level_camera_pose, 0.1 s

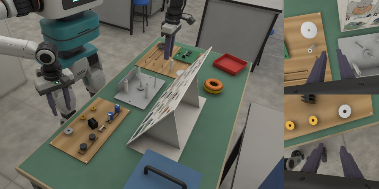R -289 650 647, 0 100 0, -79 0 -61, 45. L 153 553 941, 1 100 -1, -47 0 -88, 28. Base. Camera 686, 3 65 76, 100 -5 0
R428662412500600500421500439045 L538638485501600499453500412028 B500500500

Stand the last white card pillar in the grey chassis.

R428663412500600500421500439045 L545640496500600500453500411028
